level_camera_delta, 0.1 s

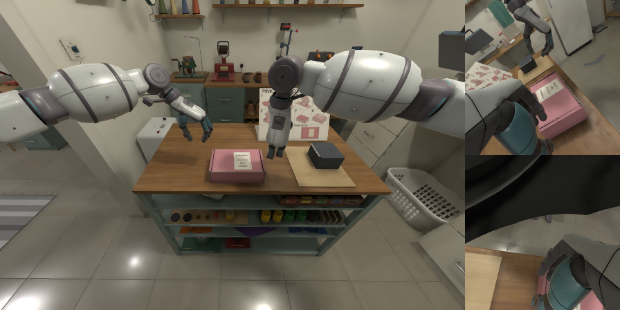R 175 347 470, 24 82 52, -33 57 -75, 37, tips 21 29 153, 30 86 155, 6 87 155. L -151 367 553, -1 100 0, -100 -1 -2, 37, tips 21 -29 153, 30 -86 154, 6 -87 154. Base. Head 0 40. Camera 1365, 0 64 77, 100 0 0

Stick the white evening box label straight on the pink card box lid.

R499500499500500500501t500500500i500500500m500500500 L499501500500500500501t500500500i500500500m500500500
